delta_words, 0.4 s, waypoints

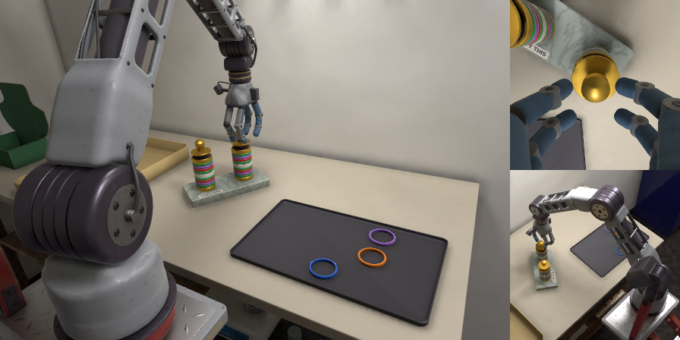R -55 359 972, 0 100 0, 54 1 84, 42, tips 19 -30 147, 18 29 146, -18 29 146, -18 -29 146. Base. Camera 524, -3 44 90, 100 7 0

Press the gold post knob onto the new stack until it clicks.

R right 10 up 60 tipaway 0 open 18t500491500i500509500m500509500r500491500 B500500500
